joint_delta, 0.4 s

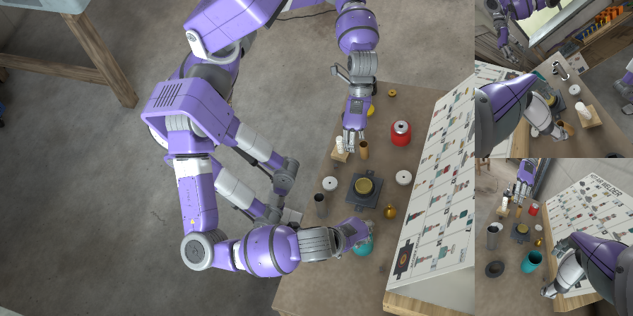R joints 47 54 -9 101 84 -83 -42, 472 -294 184, 1 1 -100, 50 87 1, 72, tips 15 3 124, 24 90 126, 7 90 126, -10 40 66. L joints 85 51 -80 120 81 -50 -25, 380 54 125, 1 -2 -100, -5 100 -2, 78, tips 15 0 125, 24 -93 126, 6 -93 125, -10 -40 65. Torso joints 433. Base. Camera 709 -817 1527, -38 42 -82, 91 35 -23

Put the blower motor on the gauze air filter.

R501500499500499500500501t500500500i500500500r500500500 L486659536546695443225501t500501500i500500500m500500500r500500500 B500500500
